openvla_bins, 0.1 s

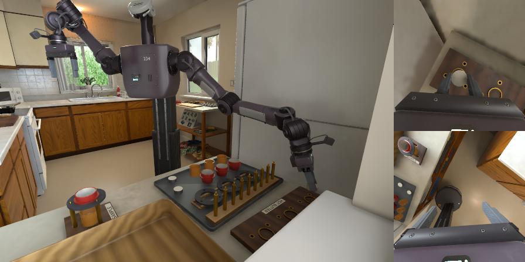R -578 -246 840, 1 96 26, -96 -6 27, 110. L 416 191 689, 33 94 6, -51 23 -83, 37. Base. Camera 452, -1 -97 -26

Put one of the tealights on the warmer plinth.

128 128 128 128 128 128 255 129 135 129 128 128 128 79 128 128 128
